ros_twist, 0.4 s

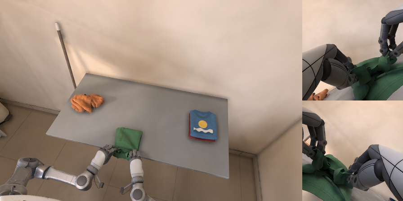R 489 -102 47, 76 29 -58, 56 14 81, 0, tips 18 48 133, 25 61 137, 7 60 136, -11 53 131. L 490 16 46, 76 -29 -58, -57 14 -81, 0, tips 19 -51 132, 27 -59 136, 7 -55 135, -11 -52 131. Base. Camera 97 -283 1104, 61 12 -79, 21 -98 1

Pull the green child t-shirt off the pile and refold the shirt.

right_twist: {linear: {x: -0.028, y: -0.003, z: -0.023}, angular: {x: 0.05, y: -0.18, z: 0.01}}
right_gripper: {position: 0.000}
right_thumb: {thumb_x: 0.000, thumb_y: 0.003, thumb_z: -0.002}
right_index: {index_x: -0.001, index_y: -0.003, index_z: -0.001}
right_middle: {middle_x: 0.000, middle_y: -0.003, middle_z: 0.000}
right_ring: {ring_x: 0.000, ring_y: 0.000, ring_z: 0.000}
left_twist: {linear: {x: -0.028, y: 0.002, z: -0.022}, angular: {x: -0.05, y: -0.21, z: -0.02}}
left_gripper: {position: 0.000}
left_thumb: {thumb_x: 0.000, thumb_y: 0.000, thumb_z: 0.000}
left_index: {index_x: 0.000, index_y: 0.000, index_z: 0.000}
left_middle: {middle_x: 0.000, middle_y: 0.000, middle_z: 0.000}
left_ring: {ring_x: 0.000, ring_y: 0.000, ring_z: 0.000}
cmd_vel: {linear: {x: 0.000, y: 0.000}, angular: {z: 0.000}}
